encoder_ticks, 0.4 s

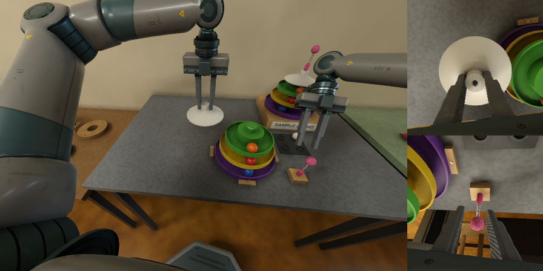R joints 113 33 -119 82 -43 104 -136, 539 -242 973, -60 3 -80, -3 -100 -1, 38. L joints 115 31 -93 102 -67 96 -99, 558 128 1057, 0 1 -100, 16 -99 -1, 31. Torso joints 595. Camera 136 21 1324, 69 19 -69, 26 -97 0
3334,2425,697,2984,1562,3232,502,38,3359,2402,993,3207,1287,3142,916,31,595

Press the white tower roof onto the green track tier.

3306,2445,678,3014,1559,3215,508,38,3384,2231,1020,3113,1328,3135,999,21,595
